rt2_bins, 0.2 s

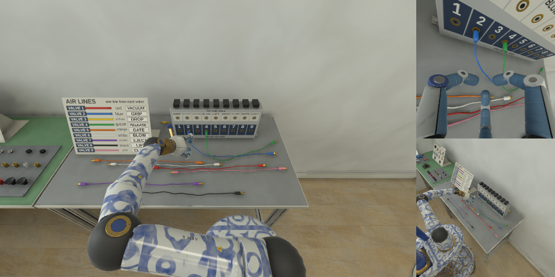R 557 249 951, 62 -38 -69, -38 -91 15, 27, tips 0 -21 133, 19 11 133, -19 10 133. Base. Head 0 48. Camera 19 151 1594, 67 0 -74, 0 -100 0

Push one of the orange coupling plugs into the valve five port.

0 122 126 125 136 150 88 206 128 128 128 128 128 128 128 128 128 128 128 128 128 128
